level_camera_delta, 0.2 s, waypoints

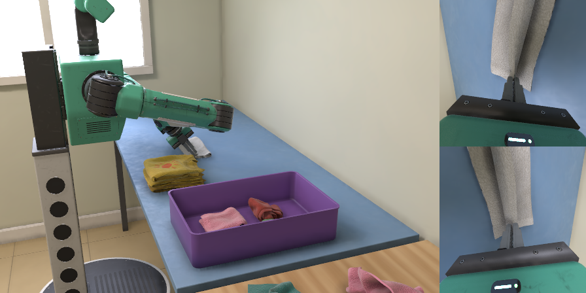R -128 710 1896, 55 81 18, 77 -58 26, 3. L -202 709 2098, 54 82 20, -77 58 -27, 3. Base. Camera 740, -1 34 94, 100 2 0

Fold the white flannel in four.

R501500500500500500498 L496500499500500500497 B500500500
